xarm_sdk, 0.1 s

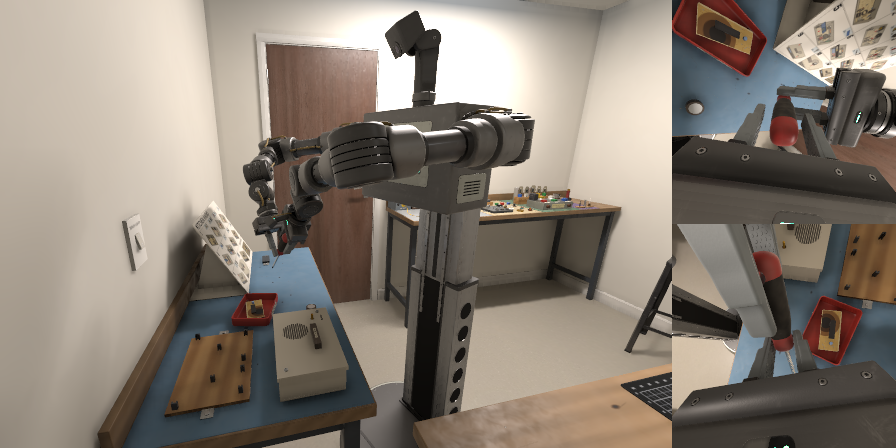R 423 -224 175, -4 56 -83, 100 7 0, 25. L 419 -186 217, 4 -66 -75, -15 -75 65, 52. Base. Camera 762 637 518, -52 -81 -27, -84 54 0
right.set_servo_cartesian([422.6, -224.4, 175.4, 180.0, -33.8, 94.1])
right.set_gripper_position(195)
left.set_servo_cartesian([418.6, -185.5, 217.3, 139.2, -7.3, -5.3])
left.set_gripper_position(400)
base.move(0.0, 0.0, 0.0)

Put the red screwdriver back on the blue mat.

right.set_servo_cartesian([417.7, -244.7, 162.3, 185.1, -32.3, 84.3])
right.set_gripper_position(3)
left.set_servo_cartesian([418.2, -174.9, 230.1, 139.1, -7.4, -5.2])
